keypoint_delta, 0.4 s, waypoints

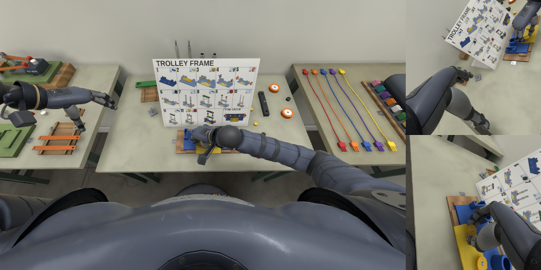R -10 568 242, -1 100 0, -74 0 67, 19, tips 12 30 124, 24 63 125, 7 65 125, -10 41 57, -22 41 52. L -350 390 267, 0 100 0, -64 0 -77, 96, tips 15 12 123, 21 -106 124, 4 -106 125, -13 -107 122, -28 -104 102. Base. Head 0 63. Camera 613, 0 89 45, 100 0 0

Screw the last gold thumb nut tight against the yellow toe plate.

R500501502505500490498501509t502495500i500505500m499504500r500500501l501500500 L500500501 B500500500
